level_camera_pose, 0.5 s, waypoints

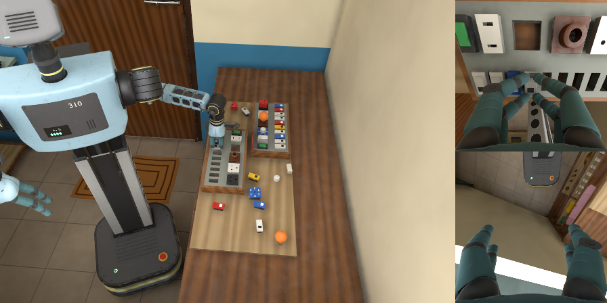R -506 705 412, 0 100 0, 95 0 30, 112, tips 19 -66 131, 19 66 131, -19 66 131, -19 -66 131. L -43 1054 949, 0 100 0, -8 0 -100, 5, tips 19 11 131, 19 -10 131, -19 -10 131, -19 10 130. Base. Camera 1132, 0 76 65, 100 0 0
R374676353500600500595500530112t500500500i500500500m500500500r500500500 L489764487500600500492500400005t500500500i500500500m500500500r500500500 B500500500

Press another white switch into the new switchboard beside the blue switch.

R373676353 L489767487500600500492500400010t500503500i500494502m500494502r500504501
